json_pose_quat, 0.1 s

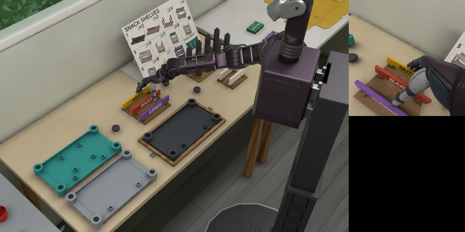R 625 -173 71, 9 34 -94, 97 -26 0, 81, tips 13 -10 103, 18 89 104, 3 89 105, -11 90 102, -24 88 86. Base. Camera -23 1121 1405, 26 -65 -71, -93 -38 1
{"arm": {"position": [0.625, -0.173, 0.071], "rotation": [0.110, -0.780, -0.599, -0.142], "gripper": 0.081, "thumb": [0.013, -0.010, 0.103], "index": [0.018, 0.089, 0.104], "middle": [0.003, 0.089, 0.105], "ring": [-0.011, 0.090, 0.102], "little": [-0.024, 0.088, 0.086]}, "base": [0.000, 0.000, 0.000]}

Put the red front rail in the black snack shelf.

{"arm": {"gripper": 0.063, "thumb": [0.013, 0.003, 0.105], "index": [0.018, 0.075, 0.105], "middle": [0.003, 0.076, 0.105], "ring": [-0.011, 0.078, 0.102], "little": [-0.024, 0.079, 0.090]}}
